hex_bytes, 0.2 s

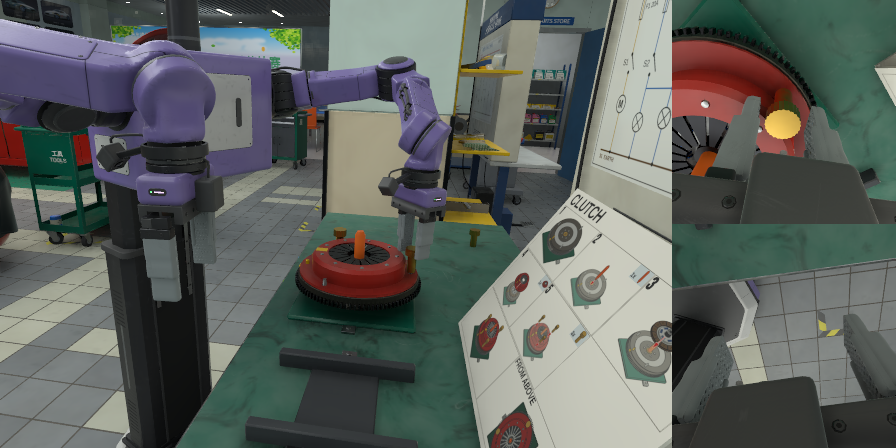R -171 215 471, 2 100 0, -10 0 -99, 94. L 157 285 756, 0 100 0, 52 0 -86, 39. Base. Camera 401, 1 30 95, 100 -4 0

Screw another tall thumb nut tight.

800800800800800800000800805804800800AA9C15800800800
